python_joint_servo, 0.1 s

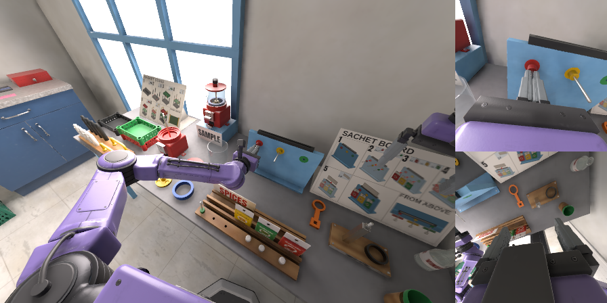R joints 156 52 48 97 82 126 -163, 449 -299 346, 0 0 -100, -46 -89 0, 94. L joints 82 40 81 112 -24 68 78, 625 56 165, 95 -24 -17, -25 -97 1, 5. Torso joints 692. Base. Camera 126 26 609, 69 22 -69, 30 -95 0
right.servo_j([2.716, 0.909, 0.838, 1.692, 1.433, 2.202, -2.853])
right.gripper.move(0.094)
left.servo_j([1.436, 0.707, 1.416, 1.962, -0.422, 1.189, 1.358])
left.gripper.move(0.005)
torso.move(0.692)
base.move(0.000, 0.000, 0.000)

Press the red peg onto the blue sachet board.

right.servo_j([2.707, 0.905, 0.837, 1.682, 1.434, 2.198, -2.858])
left.servo_j([1.435, 0.677, 1.422, 1.900, -0.397, 1.147, 1.366])
left.gripper.move(0.000)
